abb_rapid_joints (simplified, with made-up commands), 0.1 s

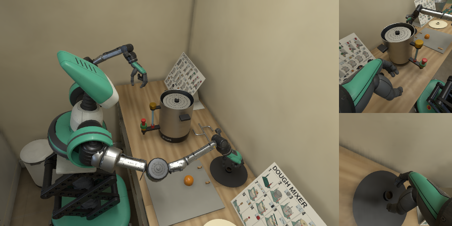R joints 89 30 -57 51 44 -68 32, 766 -310 58, -1 -1 -100, 96 -28 -1, 56, tips 15 11 125, 24 82 126, 7 83 126, -10 40 66, -21 39 60. L joints 115 91 -65 122 123 -85 24, 377 252 269, -30 -31 -90, -90 41 15, 37, tips 15 -20 124, 24 -73 125, 6 -73 125, -10 -40 66, -22 -39 60. Torso joints 145. Base. Camera 166 -917 1034, 27 72 -64, 95 -30 6
T_ROB_R: MoveAbsJ [88.8,30.5,-56.9,51.0,44.0,-68.5,32.0], v10, fine, tool0;
T_ROB_R: g_MoveTo 56.3;
T_ROB_R: Set_thumb [15.1,11.2,124.7];
T_ROB_R: Set_index [24.0,82.3,125.6];
T_ROB_R: Set_middle [6.5,82.7,125.7];
T_ROB_R: Set_ring [-9.8,39.9,65.8];
T_ROB_R: Set_little [-21.5,38.7,59.6];
T_ROB_L: MoveAbsJ [114.9,91.1,-65.0,122.4,123.0,-85.5,24.3], v10, fine, tool0;
T_ROB_L: g_MoveTo 37.2;
T_ROB_L: Set_thumb [14.9,-20.5,124.0];
T_ROB_L: Set_index [23.6,-72.7,125.4];
T_ROB_L: Set_middle [6.3,-72.7,125.3];
T_ROB_L: Set_ring [-10.2,-39.8,65.8];
T_ROB_L: Set_little [-21.6,-38.6,59.9];
Set_torso [145.4];
Set_base [0.0,0.0,0.0];

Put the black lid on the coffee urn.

T_ROB_R: MoveAbsJ [88.2,30.5,-56.9,50.8,43.8,-67.7,32.1], v30, fine, tool0;
T_ROB_R: g_MoveTo 51.6;
T_ROB_R: Set_thumb [15.0,15.2,124.7];
T_ROB_R: Set_index [24.0,79.3,125.6];
T_ROB_R: Set_middle [6.5,79.6,125.7];
T_ROB_R: Set_ring [-9.9,40.4,65.5];
T_ROB_R: Set_little [-20.9,38.6,59.7];
T_ROB_L: MoveAbsJ [114.9,91.1,-65.0,122.4,122.9,-85.5,24.4], v10, fine, tool0;
T_ROB_L: g_MoveTo 37.4;
T_ROB_L: Set_thumb [14.7,-20.6,124.1];
T_ROB_L: Set_middle [6.3,-72.8,125.3];
T_ROB_L: Set_ring [-10.3,-40.5,64.8];
T_ROB_L: Set_little [-21.3,-38.6,60.0];
Set_base [0.0,-0.1,0.0];
